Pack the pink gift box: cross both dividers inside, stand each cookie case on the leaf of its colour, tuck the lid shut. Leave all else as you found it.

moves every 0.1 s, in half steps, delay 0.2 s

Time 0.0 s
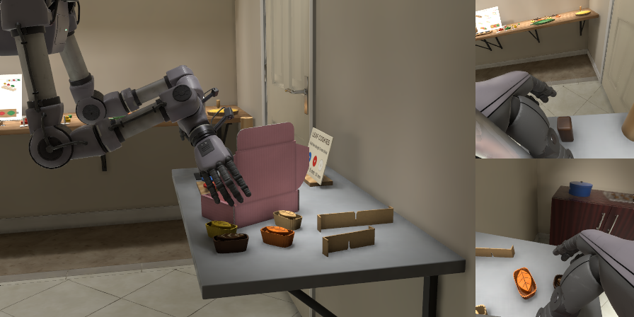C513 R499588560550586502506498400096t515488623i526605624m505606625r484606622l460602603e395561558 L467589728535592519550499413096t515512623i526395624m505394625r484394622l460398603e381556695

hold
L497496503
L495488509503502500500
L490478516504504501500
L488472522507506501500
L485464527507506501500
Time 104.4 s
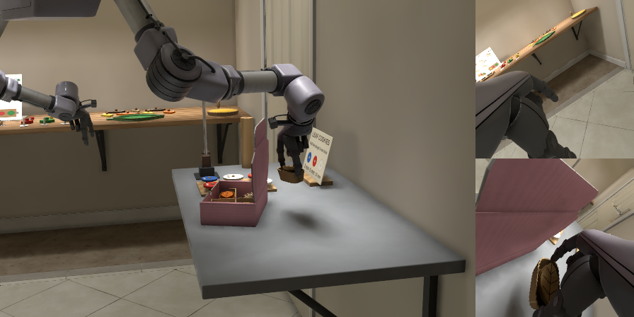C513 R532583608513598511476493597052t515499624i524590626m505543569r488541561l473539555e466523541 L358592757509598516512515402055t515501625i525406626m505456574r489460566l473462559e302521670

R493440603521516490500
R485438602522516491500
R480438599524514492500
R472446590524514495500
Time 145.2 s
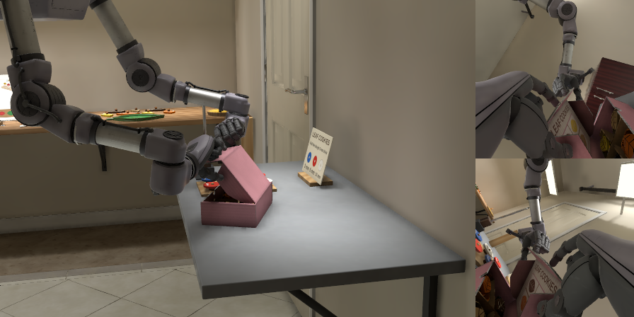C513 R485581592560545566493421561037t514510624i523580625m505544570r489540562l473538556e393537553 L493582631528552419548565558039t514492624i524418626m505457571r489459563l473462557e426532687

R506506497516514521500t501497500 L493512499501502493500r500501501
R506508497513516524500 L491514497501502493500t501499500
R504508498512516525500t501499500 L493514499501504493500
R507510501502514527500 L496512499501504493500
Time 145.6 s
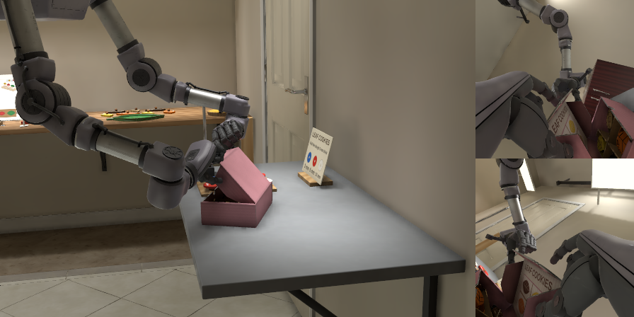C513 R485582591560543568508413548043t515506624i524585625m505544574r489540566l473538559e392537553 L491584632528551419553563558040t514492625i524418626m505457573r489460564l473462558e426531687

R507510507492514526500t501501500 L493512499501504493500
R506510508486512526500t501502500 L493514499501504493500i500501500
R504512510484512523500 L493514499501504493500
R503512511478506515500t501503500 L494514500501504493500
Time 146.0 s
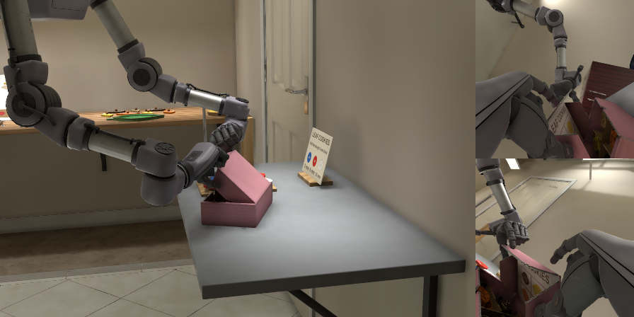C513 R486585592557554562529416547044t515505624i524585625m505544574r489540566l473538559e385538556 L490587632528550418558559556041t514493624i524418626m505457573r489460565l473462558e427531687

R499514513472500506500 L493516499501504493500
R496514513469496498500t501503500 L496514499500504492500
R493514513470494494500t501504500 L496512499500504494500
R493514513470492491500 L497510500500504494500
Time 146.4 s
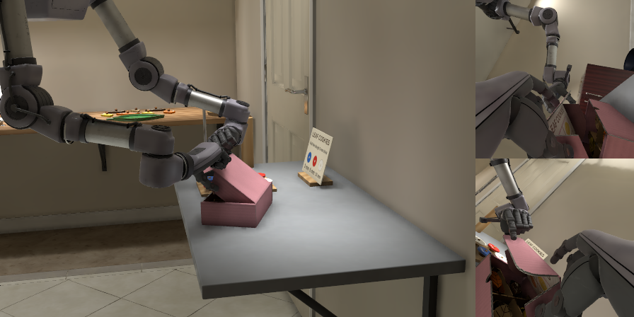C513 R487588593553569549538429559044t515506624i524585625m505544574r489540566l473538559e381539563 L488590632528549418562556555041t514493624i524417626m505457573r489460565l473462558e429530686

R495512511471492489500 L497510500501502496500
R496508507481494493500t501504501
hold
hold
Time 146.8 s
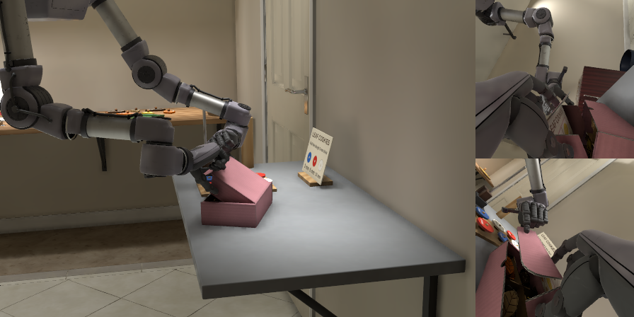C513 R485591595556574537530440574043t515506624i524585625m505544574r489540566l473538559e379540568 L488592632528549417565553554041t514493624i524417626m505457573r489460565l473462558e430529685

hold
R494504494509506508500t500504500i500500501 L496502504502492507500
R487506488517510517500 L492504509502484516500
R481510485523512519500 L485508510502480521500
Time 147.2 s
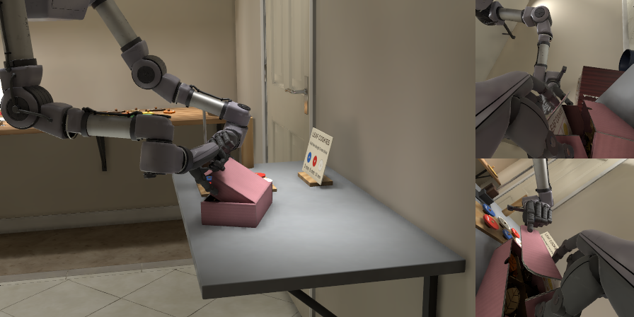C513 R485591595555575537530441575043t515507625i524585625m505544574r489540566l473538559e379540568 L488592632529549418565553554041t515493624i524417626m505457573r489460565l473462558e429530686

R484510488524512518500 L486506506501480523500
R488510492524512515500t501501500 L490506502501482523500
R490510493527512512500 L493506502498486523500
R490510493528510505500i500499499 L494508503492490520500
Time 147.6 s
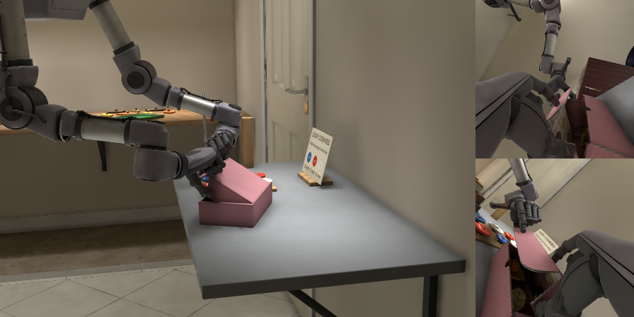C513 R482593592549575545545435561040t515510625i524586626m505544574r489540566l473538559e377540564 L486593634532555423548561563041t515492625i524417626m505457573r489460565l473462558e419534689

R493510490527508501500t501499499 L497510503490494516500
R497508494518506498500 L500510500497492506500t500501500i500497500m500500502r500500501l500501502
R500504497t500498500 L498508496508488494500i500497500
L493510490518484487500i500497500
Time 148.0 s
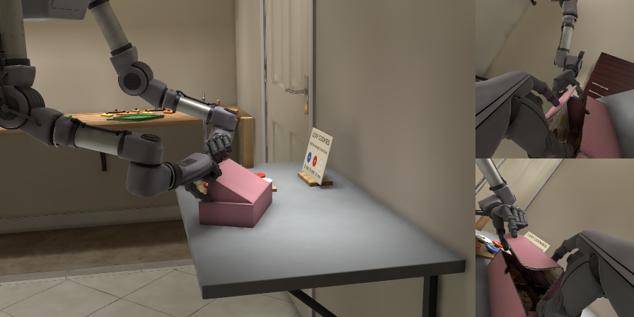C513 R480594591550567555551426544040t516510624i524586625m505544574r489540566l473538559e377539559 L485595635529555422535570563039t515491625i524417626m505457573r489460565l473462558e419534689

R497502500 L493510487521482484500t501504500r500500501
R499502501497498500500t500497500 L494510486522480483500
Rt500496500 L495510487521480484500t502505500
R500502503496498499500t499495500 L495510487519478483500t503506499i500501500
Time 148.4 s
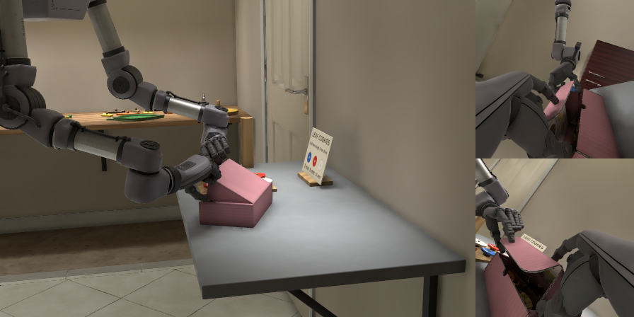C513 R480595591550566555551425543039t515510624i524585625m505544574r489540566l473538559e378539559 L484596633543560433534558574040t514489624i524413625m505457574r489460566l473463560e405538688

R500502503494498500500 L498510487518476484500t503507499i500502500
R499504504494498500500t499494500 L500510489517474485500t503507500
R500504503494500500500 L503510489515474487500t503507500i500503500
R500504503494500500500t499493500 L504510490515472487500
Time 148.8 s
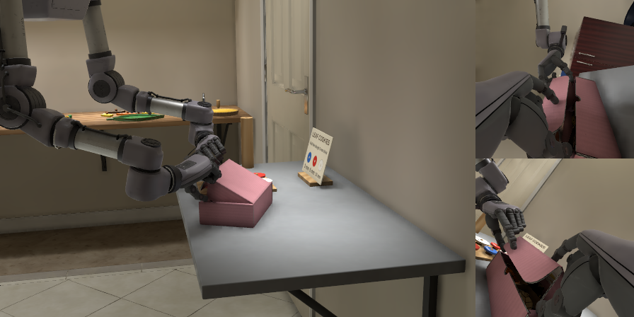C513 R480595591549568554550427546039t515510624i524585625m505544574r489540566l473538559e377539560 L484597631559562449527544585041t514490624i524413625m505457574r489460566l473463560e393540683

R500502503494498500500t499492500 L505510491512472490500t504508500i500502501
L504506496508480494500
R499504501t499491500i500500501 Lt504509500
L503504503
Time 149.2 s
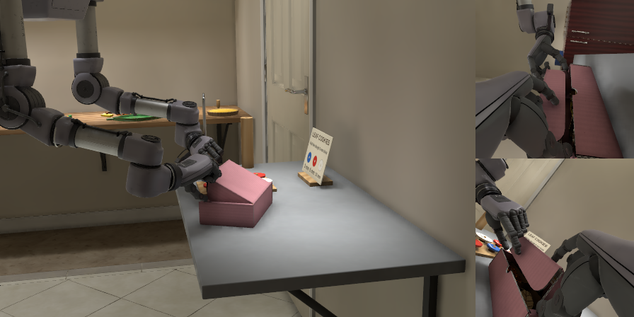C513 R480595592549570552550429549040t515510624i524585625m505544574r489540566l473538559e377539561 L485598630572561466514535593040t514491624i524415626m505457574r489460566l473463560e384540677

Lt504509500
R499504501t499491499
R496504504490502496500t499490499 L501506501504500496500t505510500
R495506509480502489500i500499500 L499508501507500490500
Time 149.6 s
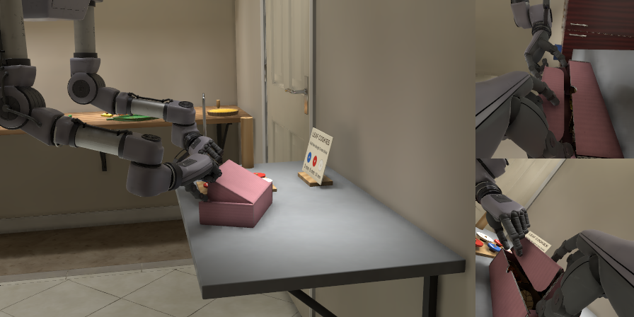C513 R480595592549570552550429550040t515510625i524586626m505544574r489540566l473538559e377539561 L485598630573561468513534593040t514491624i524415626m505457574r489460566l473463560e384539676

R492506512476502488500 L497510503507502487500
R492508512474502486500t498490499 L497510503508502486500
R492510512474502486500i500498500 L497510503510502487500t504511500
R490510513474502486500i500498499 L497510503508504488500i500499499
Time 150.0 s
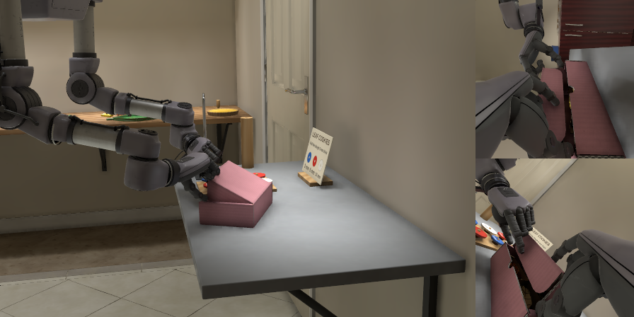C513 R480595593556573540545433559041t516509624i524586626m505544574r489540566l473538559e372540566 L485599630577556469518528594039t515490624i524416626m505457574r489460566l473463560e383539676

R493510513473504488500 L497508503505504489500
R493512513473504488500i500498499 L499506504504504490500
R495512511474504489500t498491499i500498500 L500506506503506491500i500498500
R495512511474504489500 L500506506501506493500t505512499i500498500
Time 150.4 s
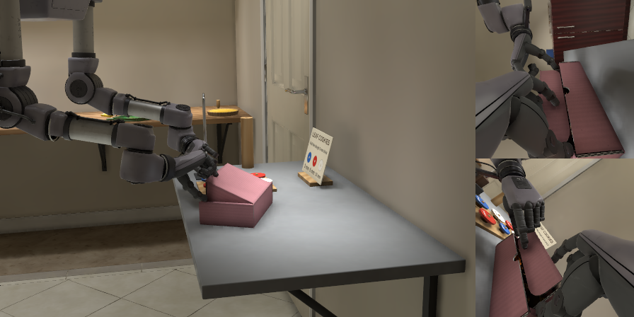C513 R479595595563573526541441569041t515508624i524585625m505544574r489540566l473538559e368539573 L484600630580551469523522595039t515491625i524416625m505457574r489460566l473463560e382539676

R495512511474504489500t499492499 L500506506503506494500i500498500
R495512511474504489500t500493499 L500504506503506494500t505513498i500498500
R496510507481502493500t501495500i500499501
Rt502499500
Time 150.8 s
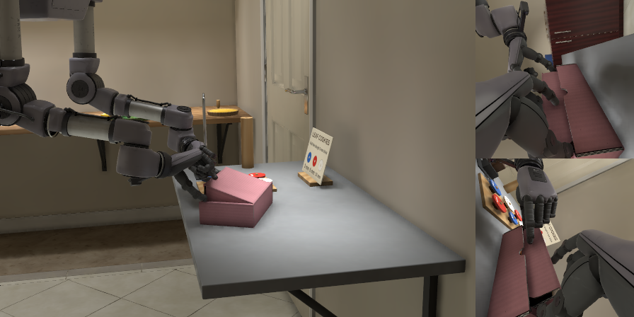C513 R478596596569571511539450578045t513505623i524586625m505544574r489540566l473538559e365538580 L483600630581547466529518594042t515493624i524415625m505457574r489460566l473463560e383540678

Rt502504501 Lt505509499i500499501
Rt501505501 Lt505507500
L501504501500498500500t505505500
Ri500495500 L504506498509494505500t506502499i500498500
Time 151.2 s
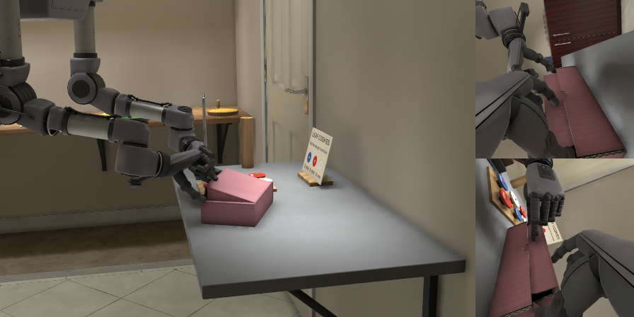C513 R478597596570571508539452579046t515505624i524587626m505544574r489540566l473538559e365538581 L483600631581547465530518594046t515496623i524415626m505457574r489460566l473463560e383540678

L507506498516490507500t506502499
L504508498517494500500t506502499
L497510500515500490500t506501500
L496510504507510487500t505500500i500501500
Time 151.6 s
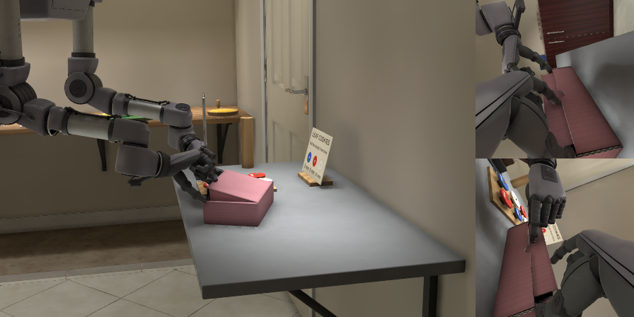C513 R478597596570571508539453579043t515507624i524585626m505544574r489540566l473538559e365538581 L484601631581551472527510596046t516496623i524413626m505457574r489460566l473463560e381539674

R500502500497500500500 L492508506501518490500
R500500500489496497500 L493508507500516494500t503499500i500502500
R500500500481494493500 Lt503499501
R501502499477492492500 L497504500499504501500t503499501
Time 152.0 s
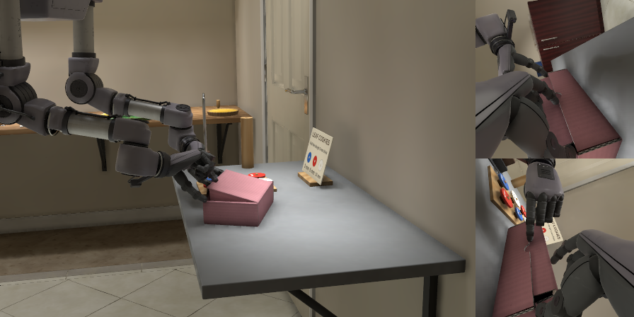C513 R479597596571570507537455581042t515507624i524585626m505544574r489540566l473538559e365538582 L483601631582545466536505593045t516495623i524414626m505457574r489460566l473463560e383539677

R501504499476490491500 Lt503498501
R500508500477488489500 Lt503497500
R500514500480486486500 Lt503496500
R499518499478486485500
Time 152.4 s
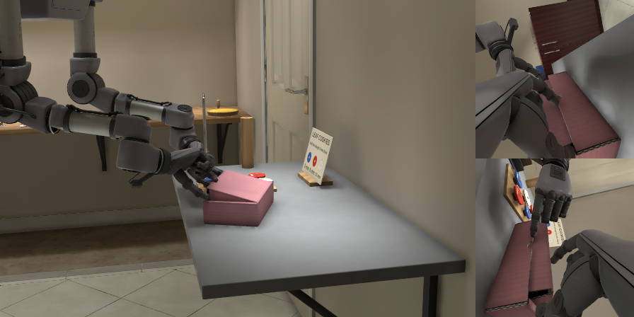C513 R479596596576565502529465589043t515507624i524586626m505544574r489540566l473538559e365538583 L483601631582545465537505593044t516495623i524415626m505457574r489460566l473463560e383539677

R499520499477486486500 Lt503495501
hold
R496522502489496500500 Lt503495501
Lt503495500
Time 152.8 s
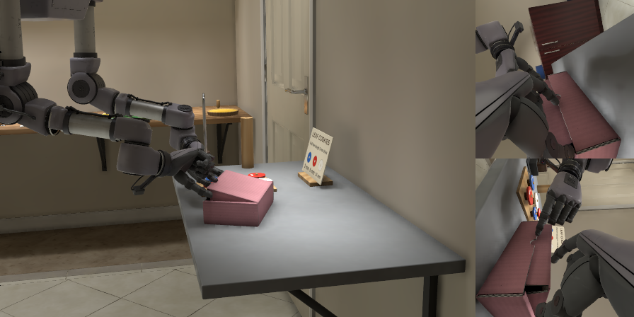C513 R480595596582557502518471594043t515507624i524586625m505544574r489540566l473538559e366538581 L483601631582545465537505593043t515493624i524415626m505457574r489460566l473463560e383539677

Lt503495500
Lt503495500
Ri499495500 L499496501497502503500
L503490503494502506500
L507492507492500509500
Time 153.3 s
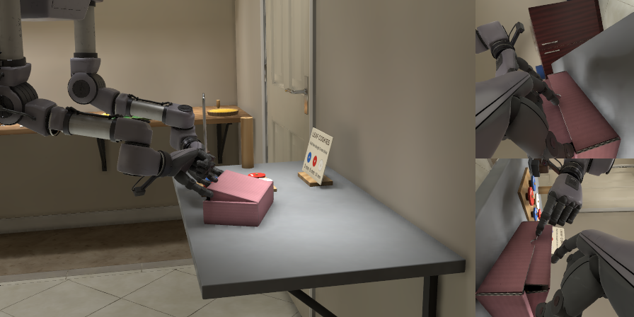C513 R480595596583556502517471594043t515507624i524586625m505544574r489540566l473538559e366538581 L483601631581546464538506592041t516491624i524415626m505457574r489460566l473463560e384540677

R493522502493500504500i499495501 L509498508490500510500
R496518502499498507500i499494501 L506502506492498509500t499498500
R497516500507498510500 L501504501496498507500
R500512500513498510500 Lt499501500
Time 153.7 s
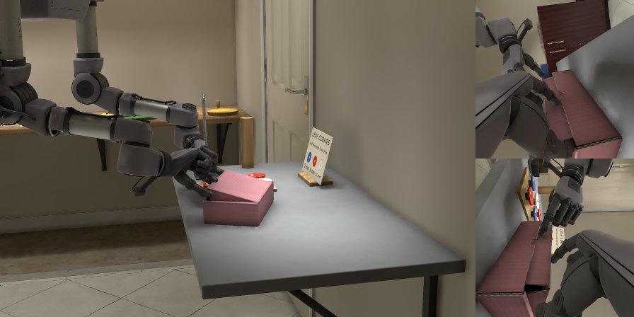C513 R480596596582557504517470594043t515507624i524586625m505544574r489540566l473538559e366539580 L485600632579548462537513592036t517487624i524415626m505457574r489460566l473463560e386540680

R501508499516498510500 Lt500502500
R503506500519498509500 L499502501t501503501
R503504500520498508500 Lt501504501
R503504500521498507500i500497500 Lt501505501
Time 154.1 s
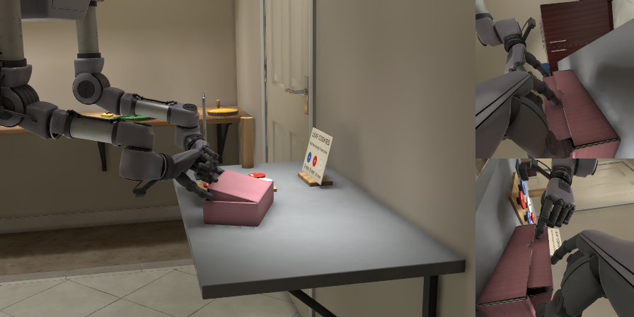C513 R481596596578561513518458589042t515507624i524584626m505544574r489540566l473538559e369539575 L485601632578549462536515592036t515487624i524415626m505457574r489460566l473463560e387540679

R503504500521498504500i500499500 Lt501506500
R503502500514498502500
Ri500503500 Lt501506500
Ri500504500 Lt502506500
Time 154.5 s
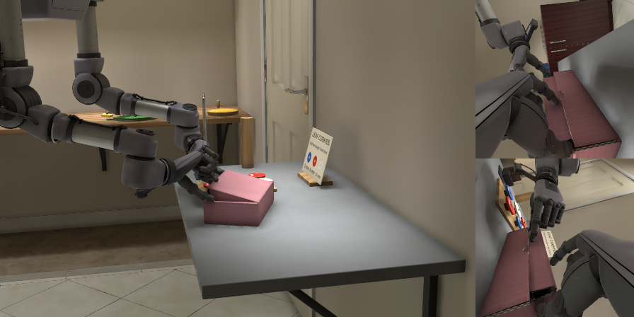C513 R481597596576561522518447583039t513508624i524581626m505544574r489540566l473538559e371540571 L484601632578549462536515592038t515489624i524415626m505457574r489460566l473463560e387540679

Rt502498501 Lt502507500
Rt503498501
R502502504497504503500 L500502503501500499500t502507500
R504500507495512509500t504497500 L500500503503502494500t502508500
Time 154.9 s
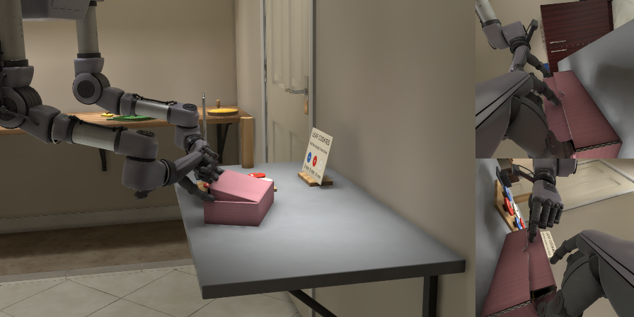C513 R481597596576561522518447583041t513509625i524585626m505544574r489540566l473538559e372540571 L484601632578549462536514592039t515490624i524415626m505457574r489460566l473463560e387540679

R504496507495516514500 L499498504503502494500t502508499
R502496507498516517500t503496500 L500498506503502497500
R499498507503516517500t503497500 L500500503t500501500
R497500506506518517500 L503500503500500500500t499497501
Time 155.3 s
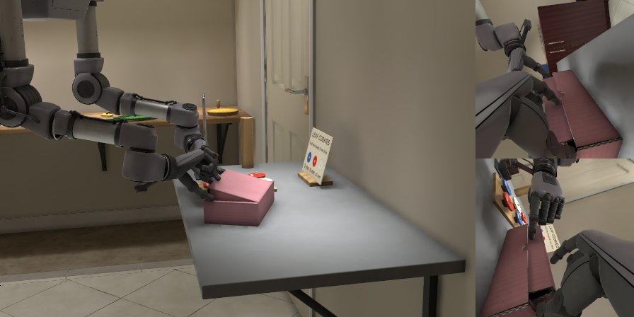C513 R481596597572568513530452582043t516507625i524585626m505544574r489540566l473538559e369539578 L484600633579548462538512592046t517497624i524415626m505457574r489460566l473463560e386540680

R496502504510512512500 L501504501497496503500t498496501
R496506502514504505500 L501506501496492507500t499496500
R497510494513500501500 L504506496499488507500
Rt503498500 L504506493506484503500
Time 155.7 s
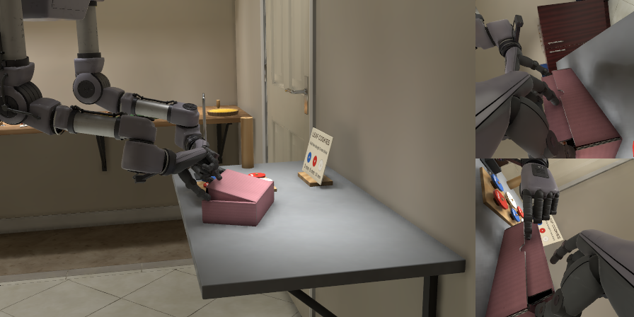C513 R481596597567573512541450576042t514507625i524585626m505544574r489540566l473538559e368539581 L485601633579549463535514593044t514494624i524414626m505457574r489460566l473463560e386540680

R500508500 L504508493510486496500
Rt504495500 L500508494510496490500
Rt505494500 L497508500507508487500t503497500
L493510504504518490500
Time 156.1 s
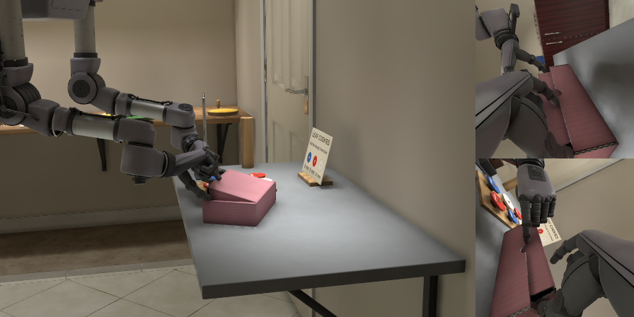C513 R481597597567573514541448575039t513510624i524585626m505544574r489540566l473538559e368539580 L485601633582549471529509595044t514495624i524415625m505457574r489460566l473463560e384539676

Rt505493500 L492510506503518494500
Rt505493500 Lt500499501i500499500
Rt505493500
Rt505492500 L492508503
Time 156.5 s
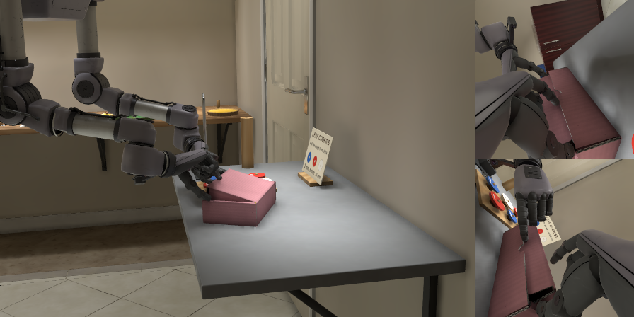C513 R481597597567573514541448575040t515509624i524585626m505544574r489540566l473538559e368539580 L485601632582544463538507592041t516492624i524415626m505457574r489460566l473463560e386540679

Li500499500
R499508504500498503500 Lt500501500
R499510507495496511500t505491500 Li500499500
R500512508489496512500
R497512509486496506500
